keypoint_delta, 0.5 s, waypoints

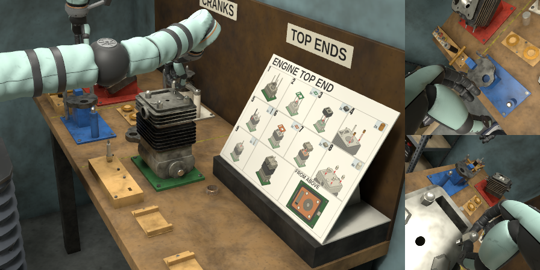R -63 472 1249, 0 100 0, -58 0 82, 4, tips 15 27 90, 15 49 92, 6 38 53. L -329 430 1403, 19 91 -38, 42 -42 -80, 32, tips 13 -16 105, 20 -61 105, 5 -62 105. Base. Camera 1477, 1 44 90, 100 -2 0

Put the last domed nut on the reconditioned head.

R499501499498499503504499496t501505498i501494497m500500500 L500500500502498496498502504t500500500i500500500m500500500 B500500500
